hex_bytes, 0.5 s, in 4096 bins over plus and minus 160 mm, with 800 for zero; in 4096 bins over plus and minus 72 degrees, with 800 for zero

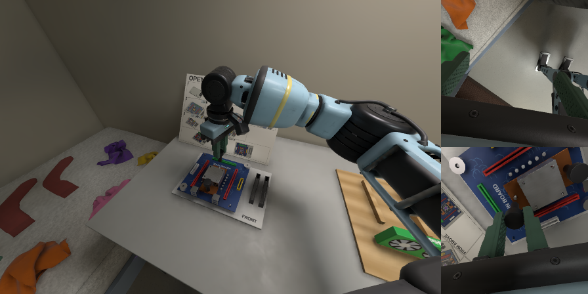R -1 324 348, 0 100 0, -63 0 -78, 23. L -491 344 55, 0 100 -1, 99 0 17, 110. Base. Camera 446, 0 66 75, 100 0 0

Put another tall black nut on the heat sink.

7F18118E58018047E3D51800800800800800800000800800800
